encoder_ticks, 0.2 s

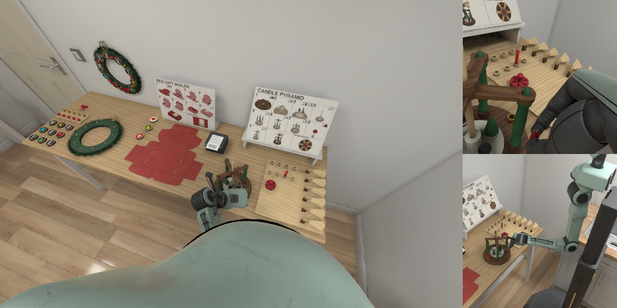R joints -40 -11 117 -43 -99 108, 446 107 124, 34 12 -93, 33 -94 0, 0, tips 20 41 148, 22 66 151, 8 54 76, -13 52 68. Torso joints 784. Base. Camera 100 22 936, 57 18 -80, 30 -95 0
1597,1925,3378,1564,927,3277,0,20,41,148,22,66,151,8,54,76,-13,52,68,784,0,0,2048

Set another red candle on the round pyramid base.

1539,1955,3326,1565,911,3333,0,23,55,144,25,51,145,8,53,76,-13,52,68,784,0,0,2048
